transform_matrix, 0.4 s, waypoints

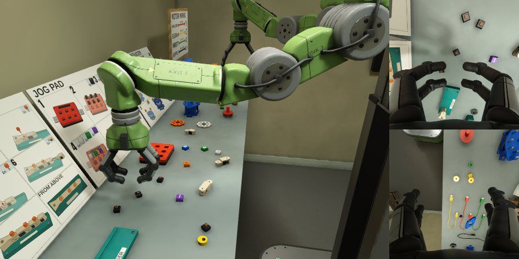R 376 -513 206, 0 0 -100, 99 12 0, 126, tips 18 -74 147, 18 74 147, -18 74 147, -18 -74 147. L 575 302 68, 0 1 -100, -97 -23 0, 27, tips 18 22 131, 18 -22 131, -18 -22 131, -18 22 131. Base. Camera 313 840 445, 18 -90 -40, -98 -20 -1
right matrix: -0.119 0.993 -0.002 0.376 0.993 0.119 0.001 -0.513 0.001 -0.002 -1.000 0.206; gripper: 0.126; thumb: 0.018 -0.074 0.147; index: 0.018 0.074 0.147; middle: -0.018 0.074 0.147; ring: -0.018 -0.074 0.147
left matrix: 0.233 -0.972 -0.001 0.575 -0.972 -0.233 0.006 0.302 -0.006 -0.001 -1.000 0.068; gripper: 0.027; thumb: 0.018 0.022 0.131; index: 0.018 -0.022 0.131; middle: -0.018 -0.022 0.131; ring: -0.018 0.022 0.131
base: 0.000 0.000 0.000

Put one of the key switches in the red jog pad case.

left matrix: 0.649 -0.760 0.003 0.564 -0.760 -0.649 0.002 0.288 0.000 -0.004 -1.000 0.037; gripper: 0.028; thumb: 0.018 0.021 0.131; ring: -0.018 0.021 0.131
